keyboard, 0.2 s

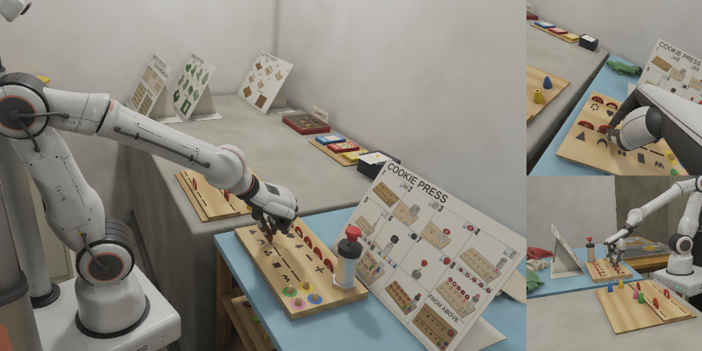R 56 636 972, 0 98 22, 95 -6 30, 0, tips 21 56 176, 23 76 178, 9 64 89, -14 61 80, -31 59 72. Base. Camera 1520, 2 44 90, 100 -6 0

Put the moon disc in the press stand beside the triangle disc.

> f2
